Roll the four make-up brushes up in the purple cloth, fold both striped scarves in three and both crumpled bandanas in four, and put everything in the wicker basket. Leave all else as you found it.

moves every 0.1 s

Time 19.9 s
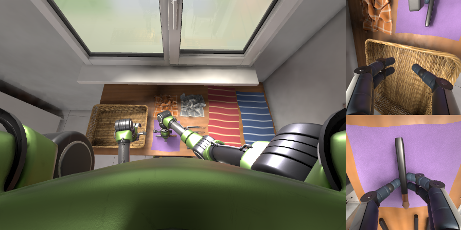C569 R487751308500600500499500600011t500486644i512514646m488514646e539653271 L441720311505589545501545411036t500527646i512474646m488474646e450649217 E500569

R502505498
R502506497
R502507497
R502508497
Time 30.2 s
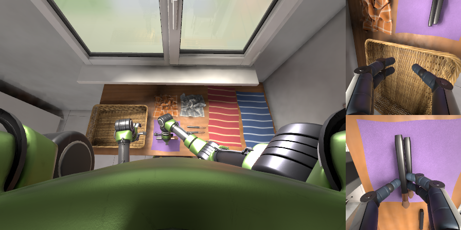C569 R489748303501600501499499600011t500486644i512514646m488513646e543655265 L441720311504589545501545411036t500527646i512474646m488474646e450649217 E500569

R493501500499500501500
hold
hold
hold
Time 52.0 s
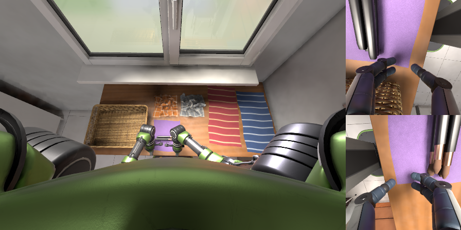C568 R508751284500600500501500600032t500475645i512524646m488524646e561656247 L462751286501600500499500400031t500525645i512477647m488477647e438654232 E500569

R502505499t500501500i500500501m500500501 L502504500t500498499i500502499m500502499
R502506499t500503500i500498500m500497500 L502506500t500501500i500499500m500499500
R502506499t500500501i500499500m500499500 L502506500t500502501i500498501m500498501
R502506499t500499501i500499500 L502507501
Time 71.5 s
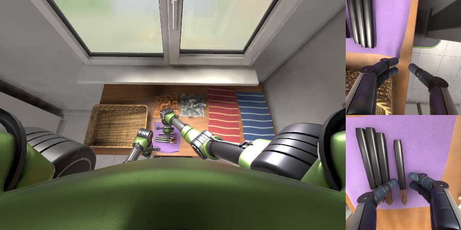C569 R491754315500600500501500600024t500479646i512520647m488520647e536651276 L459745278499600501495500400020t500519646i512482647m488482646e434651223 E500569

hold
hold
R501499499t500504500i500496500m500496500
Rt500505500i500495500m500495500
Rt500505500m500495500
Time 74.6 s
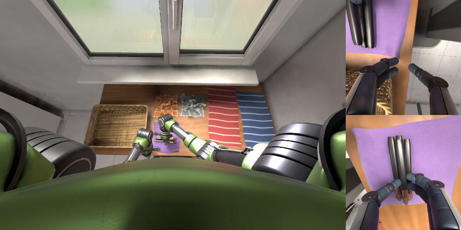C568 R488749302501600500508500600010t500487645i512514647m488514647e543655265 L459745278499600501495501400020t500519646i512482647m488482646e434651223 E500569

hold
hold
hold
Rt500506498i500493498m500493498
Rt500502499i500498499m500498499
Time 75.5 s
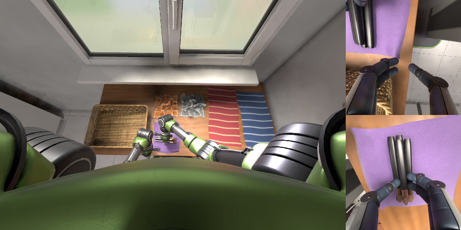C569 R488751302500600500509500600014t500485645i512516647m488516647e543655265 L459745278499600501495500400020t500519646i512482647m488482646e434651223 E500569

hold
Rt500497500
hold
hold
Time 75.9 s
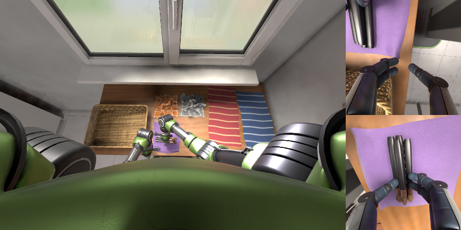C569 R488751302500600500509500600021t500481645i512519647m488519647e543655265 L459745278499600501495500400020t500519646i512482647m488482646e434651223 E500569

hold
hold
R500493499501500500500i500499500m500499500
R501487499502500500500
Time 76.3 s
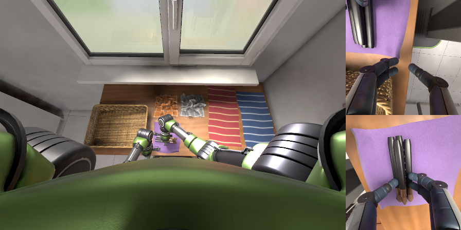C569 R488750302500600500509500600022t500480645i512519647m488519647e543655265 L459745278499600501495500400020t500519646i512482647m488482646e434651223 E500569

R503484497503500500500
R507485494503500500500
R517489488503500500500 L501500500500501500500
R527493482503499500500 L502500501
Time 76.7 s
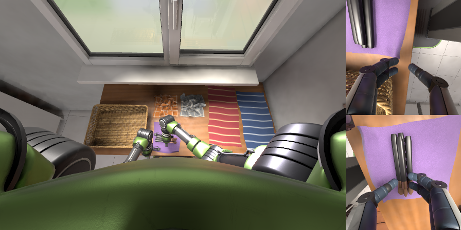C569 R490745300500600504509496600021t500480645i512518647m488518647e548656260 L459745278499600500495500400020t500519646i512482647m488482646e434651223 E500569

R534496476503499500500 L503501502
R535498472 L503501504500501500500
R533501468499500500500 L505502506
R529504467497500500500 L507503509500502500500
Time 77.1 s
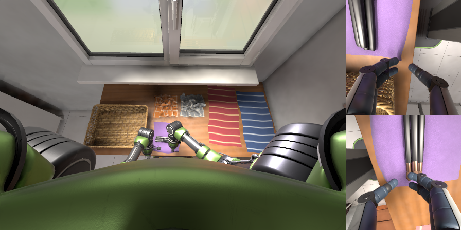C568 R502745290500600505508495600021t500480645i512518647m488518647e559656249 L460746280499600500494500400020t500519646i512482647m488482646e434651225 E500569

R523508469495500499500 L509506511
R517511475495500499500 L509508513
R510513483 L508510510500501500500
R506514490498500500500 L506510507
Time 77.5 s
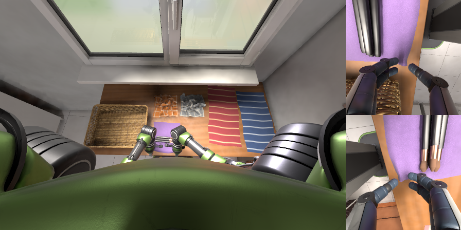C568 R508748282501600500508500600021t500480645i512518647m488518647e564656244 L463749284499600500492500400020t500519646i512482647m488482646e435653230 E500569

R503510495 L503507503
hold
L501501500
hold
hold
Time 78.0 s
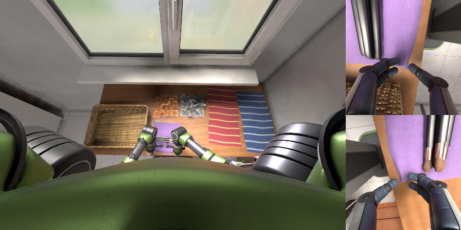C568 R508750281500600500508500600021t500480645i512518647m488518647e564656244 L463750285499600500492500400020t500519646i512482647m488482646e436654232 E500569

hold
R500500500
hold
R499501500
hold
R499500500
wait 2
R500501499i500499500m500499500 L500501499t500497499i500502499m500501500
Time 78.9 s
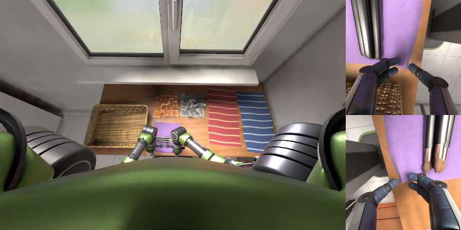C568 R508750281500600500508500600021t500480645i512518647m488518647e563656245 L463750285499600500492500400020t500519646i512482647m488482646e436654232 E500569

R500503499t500503499i500496499m500496499 L500503499t500491497i500507498m500506498
R500505498t500502501i500497500m500497500 L500505498t500497499i500502499m500501499
R501507498t500501500m500498500 L500507497t500492497i500506498m500506498
R501508497t500505499i500496499m500496499 L500508496t500502501i500499501m500500501
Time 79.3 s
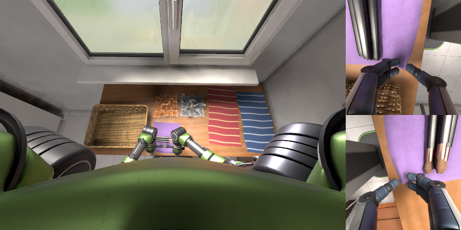C568 R508752281501600500508500600016t500482645i512515647m488515647e563656245 L463752284499600500492500400011t500513644i512486645m488485645e436654232 E500569

R500508497t500501500i500499500m500499500 L500508496t500498500i500502500m500502500
R500507498t500504499i500497499m500497499 L500507497t500492497i500506498m500506498
R500505498t500499501i500502501m500501501 L500505497t500503501i500499501m500499501
R500503499
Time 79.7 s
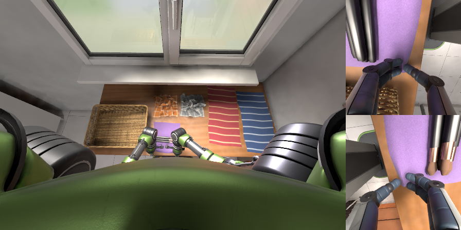C568 R508754280501600500508500600011t500485645i512513646m488513646e563656246 L463754283499600500492500400002t500509642i512490645m488489644e436654233 E500569

hold
Ri500501500m500501500
Lt500501501
Li500499500
hold
L500500500
R500501499 L500501500
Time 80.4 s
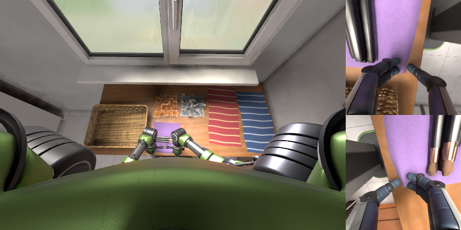C568 R508755280500600500508500600014t500484646i512515647m488515647e562656246 L463755283499600500492500400014t500516646i512485647m488485646e436654233 E500569

R500502499 L500502500
R500502500
R500502500 L500502500
L501502500
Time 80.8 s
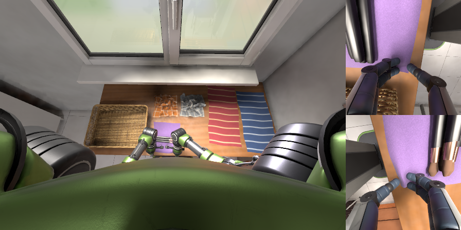C568 R508756280500600500508500600014t500484646i512515646m488515646e562656246 L463756283499600500492500400014t500516646i512485646m488485646e436654233 E500569

R500502499
L500502500
L500502500
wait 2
Rt500505500i500496500m500496500 Lt500495500i500504500m500504500
hold
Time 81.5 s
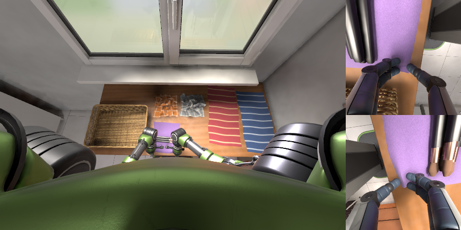C568 R508755280500600500508500600011t500486646i512513646m488513646e562656246 L463755283499600500492500400011t500515646i512487646m488487646e436654234 E500569

R501502500t500505500i500495500m500495500 L500501500t500495500i500504500m500504500
Rt500505500i500495500m500495500 Lt500495500i500505500m500504500
Rt500505500i500495500m500496500 Lt500495500m500504500
Rt500505500i500495500m500496500 Lt500495500i500505500m500504500
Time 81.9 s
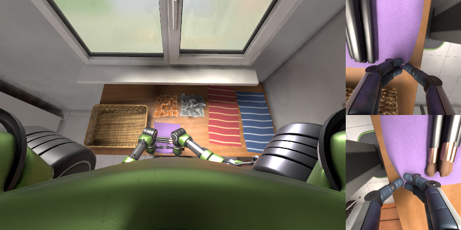C568 R508755280500600500508500600000t500491646i512508646m488508646e562656246 L463755283499600500492500400001t500509646i512491647m488491646e436654234 E500569

R500501500t500505500i500495500m500496500 Lt500495500i500505500m500505500
Rt500505500i500495500m500496500 Lt500494500i500505500m500505500
R500502500t500506500i500495500m500495500 Lt500494499i500506499m500505500
Rt500504500i500494500m500494500 Lt500493499i500507499m500505500
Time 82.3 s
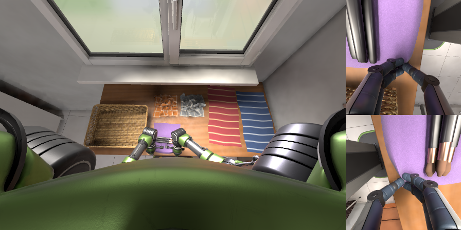C568 R508755281500600500508500600000t500493647i512506648m488506648e562656247 L463755283499600500492500400000t500507647i512493648m488496647e436654234 E500569

Rt500506497i500495498m500496498 Lt500497499i500503499m500501500
R501502500t500516492i500488494m500489494 Lt500489494i500509496m500507496
Rt500523487i500482491m500483491 L500502500t500480490i500515493m500513493
Rt500525486i500480490m500481491 Lt500475486i500520490m500517491
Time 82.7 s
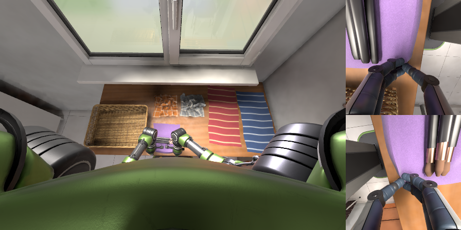C568 R508755280500600500508500600000t500494646i512504647m488505647e562656246 L463755283500600500492500400000t500505646i512494647m488498646e436654233 E500569

L500501500i500519491
Lt500478487
hold
R500502499
hold
L500502499
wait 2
R501500500 L500500501
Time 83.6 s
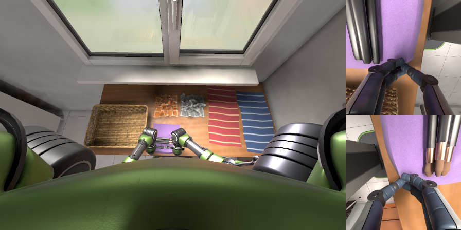C568 R508755280500600500508500600000t500494646i512504647m488504647e562656246 L463755283500600501492501400000t500503645i512494647m488499645e436654233 E500569

R501498500 L500497502
R501494502 L501494504499500500500
R500491503 L501490506
R500489506 L501488509
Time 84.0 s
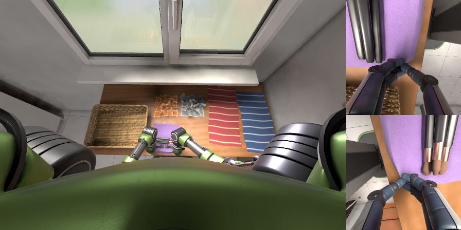C568 R508754281500600500508500600000t500494646i512504647m488504647e563656246 L463754284500600500492500400000t500503645i512494647m488499645e436654233 E500569

R500488508 L500488510
R500489511500501501500 L500489512
R500490512 L500490512
R500491513 L500491513
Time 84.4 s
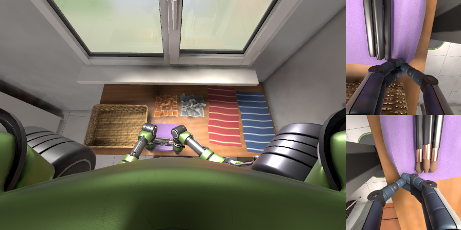C568 R508750284500600500508500600000t500494646i512504647m488504647e562656246 L463750288500600500492500400000t500503645i512494647m488499645e438654235 E500569

R500493513 L500493513
R500495511 L500495511
R500496508 L500497508
hold
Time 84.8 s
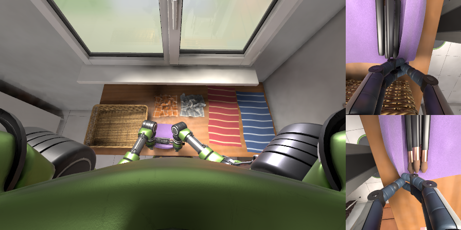C569 R508748288499600500509501600000t500494646i512504647m488504647e561656247 L463748292500600499492499400000t500503645i512494647m488499645e439655237 E500569

L500499502
R500500500
hold
hold
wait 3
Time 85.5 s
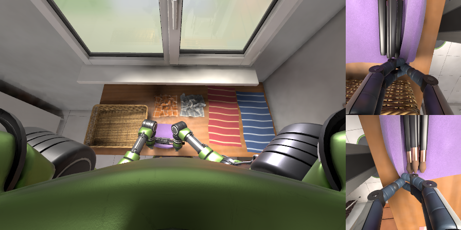C569 R508748289500600500509500600000t500494646i512504647m488504647e560656247 L463748293500600500492500400000t500502645i512495647m488499645e439655237 E500569

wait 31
R501499501 L500499500
R501499503499500500500 L500499502499500499500
R500499505498500500500 L500499505498500499500
R500499507497500500500 L501499507497500500500
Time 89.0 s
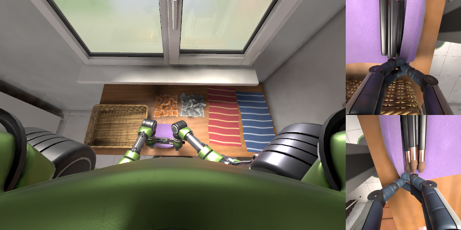C568 R508748290499600498509502600000t500494646i512504647m488504647e560656248 L463747294501600498492498400000t500502645i512495647m488499645e440655238 E500569

R500498509497500499500 L500498509497500500500
R500498510497500500500 L500499510496500500500
R500499510497500500500 L500499510
R500500510497500500500 L501500510497500500500
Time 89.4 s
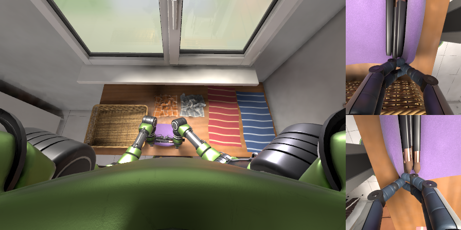C569 R508747293500600495509505599000t500494646i512504647m488504647e557656251 L463747297501600495492495400000t500502645i512495647m488499645e442656243 E500569

R500501510 L500500509497500501500
R500501508498500499500 L500501509
R500501507 L500501507498500500500
R500501504498499500500 L500501505
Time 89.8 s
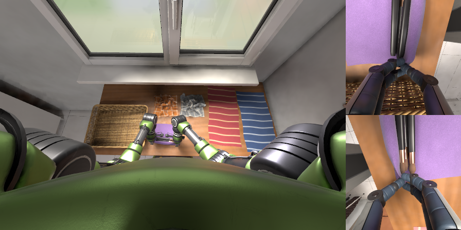C569 R508748296500600492509508599000t500494646i512504647m488504647e554656254 L463748300500600492492492401000t500502645i512495647m488499645e443656247 E500569

R500500502
hold
hold
hold
hold
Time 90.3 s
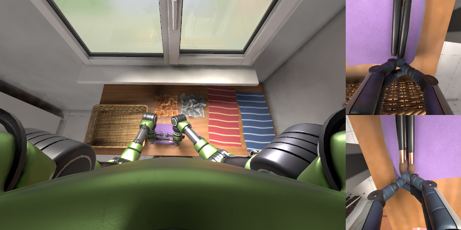C569 R508748297500600491508509599000t500494646i512504647m488504647e554656255 L463748301500600491492491401000t500502645i512495647m488499645e443656248 E500569

hold
R501500499
hold
hold
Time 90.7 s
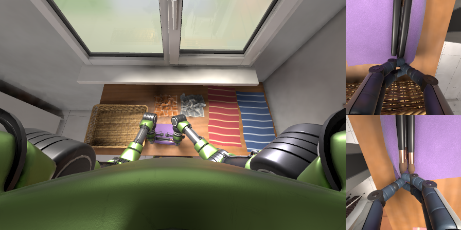C569 R508748297500600491508509599000t500494646i512504647m488504647e554656255 L463748301500600491492491401000t500502645i512495647m488499645e443656248 E500569

hold
R500499498 L500499498
R501498497501500500500 L500498497
R501498495502500500500 L500498495501500500500
R502497493 L499497493502500500500
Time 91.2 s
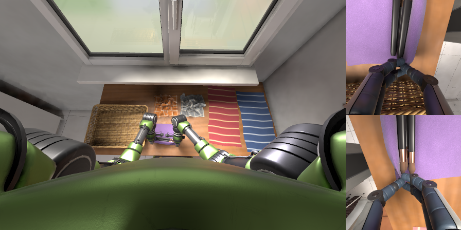C569 R508747296500600492508508599000t500494646i512504647m488504647e554656254 L463747300500600491492491401000t500502645i512495647m488499645e443656247 E500569

R501497492502501500500 L499497492
R502497491502501500500 L498497492502500500500
R501498493502500500500 L499498493502500500500
R501498495 L499498495
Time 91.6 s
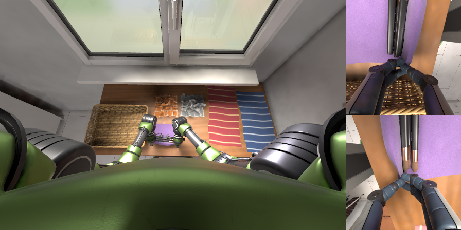C569 R509747294500600494509506599000t500494646i512504647m488504647e556656251 L463747298500600493492493401000t500502645i512495647m488499645e442656244 E500569

hold
hold
hold
hold
L500500498
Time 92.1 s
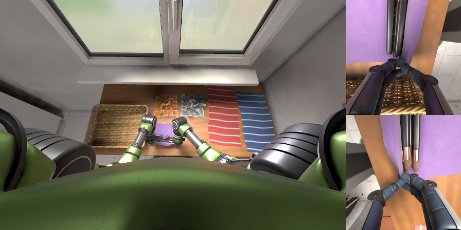C569 R509746293500600495508505600000t500494646i512504647m488504647e557656250 L463746297500600494492494401000t500502645i512495647m488499645e442656243 E500569

L500499498
R500498499501500500500 L500498499501500501500
R500496499502500500500 L500497499503500501500
R501495499504500500500 L500496500504500500500
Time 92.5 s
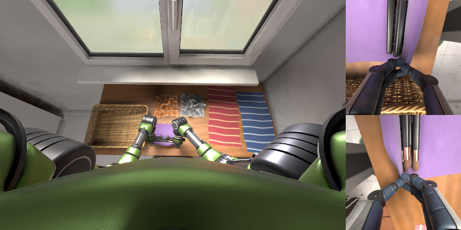C569 R509746293500600496508504600000t500494646i512504647m488504647e557656250 L463746297500600496492496400000t500502645i512495647m488499645e441656242 E500569

R501495500504500500500 L500495500504500500500
R500496501504500500500 L500495502503500500500
R500498502 L500497503502500500500
R500498504 L500498504
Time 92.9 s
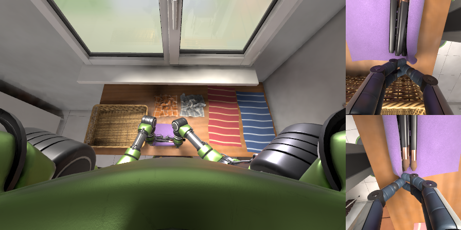C568 R509745294500600500508500600000t500494646i512504647m488504647e559656248 L463745298500600499492499400000t500501644i512498646m488499646e441655240 E500569

R500499505 L500499504t500481489
R500499505 L500499504
L500500503t500504501i500498500m500497501
hold
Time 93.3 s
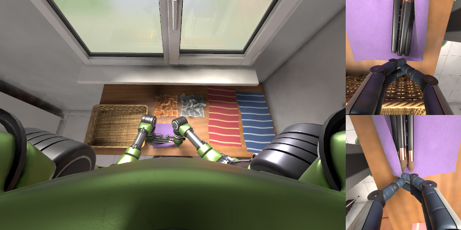C569 R509744295500600500508500600000t500494646i512504647m488504647e558656249 L463745299500600499492499400000t500504645i512496646m488497646e441656241 E500569

Lt500502500i500499500m500499500
Lt500493497i500506498m500505498
Lt500494497i500505498m500504498
Lt500499500i500501500m500501500
Lm500499500
Lt500501500
hold
hold
Lt500499499
Lt500498499m500501500
Li500502499
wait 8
Lt500499500
hold
Lm500500499
Li500501499m500499500
hold
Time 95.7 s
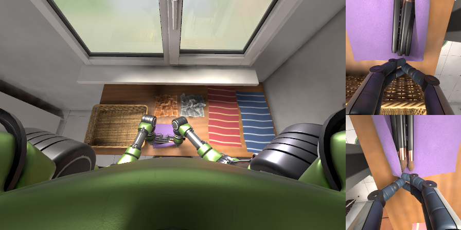C569 R509744296500600500508500600000t500494646i512504647m488504647e558656249 L463745300500600499492499400000t500505644i512497646m488497646e441656241 E500569

Lt500499499m500501500
Lm500501500
Li500502499
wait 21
R500501496 L499499498m500499500
R500503492 L498498496t500506500i500495500m500494500
R500506486 L497497493t500515501i500487501m500485501
R500508482 L496497489t500519501i500482501m500481501
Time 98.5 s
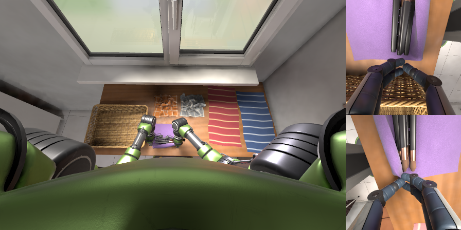C569 R509745294500600500508500600000t500494646i512504647m488504647e559656248 L462744299500600499492499400000t500507644i512495646m488494646e441655240 E500569

R500509479500499500500 L495498484
R499509478 L494499481500499500500t500507500m500492500
R499509478 L494500477
R500510479 L494501474
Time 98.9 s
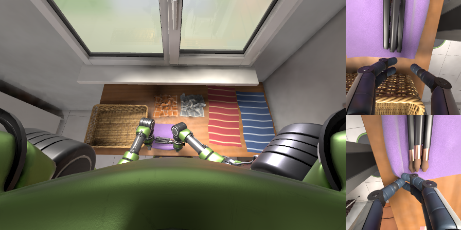C569 R509748288500600500508500600000t500494646i512504647m488504647e561656246 L460744294500600499492499400028t500524645i512479647m488478647e439654235 E500569

R500510481 L496502473t500499500m500501500
R500510484 L497502473m500501500
R500510486 L498503474
R500510489 L498503476
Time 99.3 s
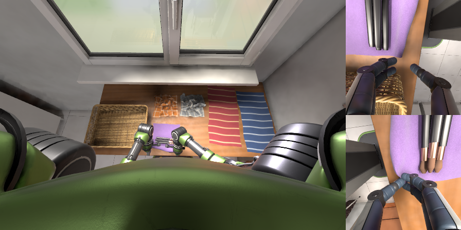C568 R509752282500600500507500600000t500494646i512504647m488504647e563656245 L459744285500600499493499400028t500523645i512478647m488478647e437653228 E500569

R500508492 L499503480
R500506494 L499502486
L500501492
hold
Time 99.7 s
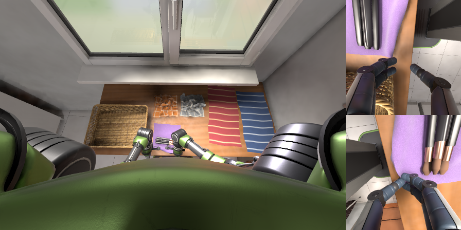C568 R509755279500600500507500600000t500494646i512504647m488504647e564656245 L459745279500600499493499400028t500523645i512478647m488478647e435651224 E500569

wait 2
Rt500523487i500482491m500483491
Rt500514491i500490494m500490494
Rt500497497i500505498m500505498
Rt500485499i500515499m500516499
